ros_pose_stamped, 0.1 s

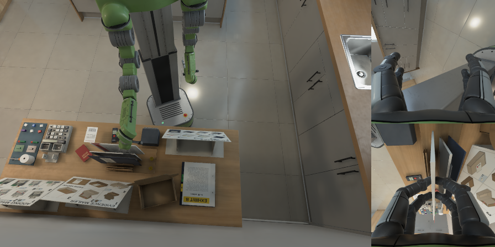R 537 -396 1053, -13 -27 -95, 91 -40 -1, 0, tips 19 -7 145, 18 8 145, -18 8 146, -18 -7 146. L -102 224 699, -81 13 -57, 57 -2 -82, 126, tips 19 74 147, 18 -74 146, -18 -74 147, -18 74 147. Base. Camera 948 -166 2199, -34 13 -93, 34 94 0
right_pose: {position: {x: 0.5367, y: -0.3958, z: 1.0532}, orientation: {x: 0.828, y: 0.540, z: -0.129, w: 0.080}}
right_gripper: {position: 0.0000}
right_thumb: {thumb_x: 0.0188, thumb_y: -0.0066, thumb_z: 0.1455}
right_index: {index_x: 0.0184, index_y: 0.0083, index_z: 0.1452}
right_middle: {middle_x: -0.0184, middle_y: 0.0080, middle_z: 0.1460}
right_ring: {ring_x: -0.0184, ring_y: -0.0071, ring_z: 0.1456}
left_pose: {position: {x: -0.1021, y: 0.2244, z: 0.6986}, orientation: {x: -0.654, y: -0.598, z: 0.288, w: 0.362}}
left_gripper: {position: 0.1261}
left_thumb: {thumb_x: 0.0185, thumb_y: 0.0744, thumb_z: 0.1469}
left_index: {index_x: 0.0184, index_y: -0.0743, index_z: 0.1462}
left_middle: {middle_x: -0.0184, middle_y: -0.0740, middle_z: 0.1470}
left_ring: {ring_x: -0.0184, ring_y: 0.0739, ring_z: 0.1468}
base: {forward: 0.0000, left: 0.0000, turn_left: 0.000}

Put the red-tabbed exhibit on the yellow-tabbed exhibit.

right_pose: {position: {x: 0.5551, y: -0.3535, z: 1.0751}, orientation: {x: 0.834, y: 0.544, z: -0.080, w: 0.043}}
right_thumb: {thumb_x: 0.0187, thumb_y: 0.0239, thumb_z: 0.1241}
right_index: {index_x: 0.0184, index_y: -0.0323, index_z: 0.1135}
right_middle: {middle_x: -0.0184, middle_y: -0.0353, middle_z: 0.1113}
right_ring: {ring_x: -0.0184, ring_y: 0.0336, ring_z: 0.1130}
left_pose: {position: {x: -0.1021, y: 0.2245, z: 0.6985}, orientation: {x: -0.655, y: -0.598, z: 0.288, w: 0.361}}
left_thumb: {thumb_x: 0.0185, thumb_y: 0.0742, thumb_z: 0.1469}
left_middle: {middle_x: -0.0184, middle_y: -0.0739, middle_z: 0.1470}
left_ring: {ring_x: -0.0184, ring_y: 0.0738, ring_z: 0.1469}
